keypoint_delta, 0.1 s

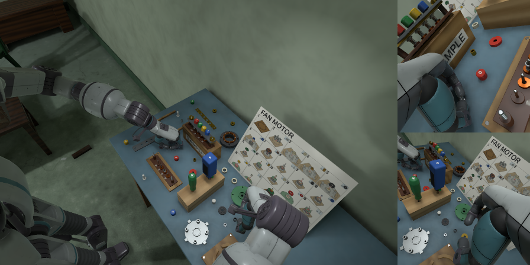R 115 771 279, -29 95 -11, 30 20 93, 15, tips 24 33 133, 26 83 135, 8 54 93. L -151 996 691, 0 100 0, -100 0 -3, 0, tips 24 -43 133, 27 -71 135, 9 -54 89. Base. Camera 999, -1 79 62, 100 2 0

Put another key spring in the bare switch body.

R500500500499499495502500504t500499500i500500500m501500500 L499483498496500499505500499t500498500i500502499m500500498 B500500500
